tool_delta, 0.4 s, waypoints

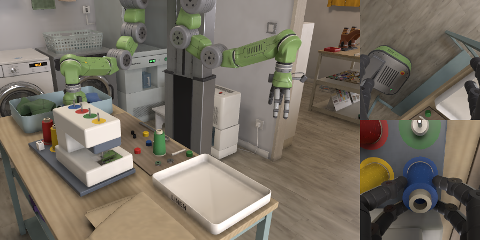R -435 543 1222, 0 100 0, 72 0 70, 32, tips 19 -24 146, 18 24 146, -18 23 146, -18 -23 146. L 389 424 1129, 0 100 0, -14 0 -99, 126, tips 18 74 147, 18 -74 147, -18 -74 147, -18 74 147. Base. Camera 1422, 1 39 92, 100 -1 0

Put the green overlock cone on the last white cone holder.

R490525436499500501511t500494500i500505500m500505500r500493500 L500499500500500501500 B500500500
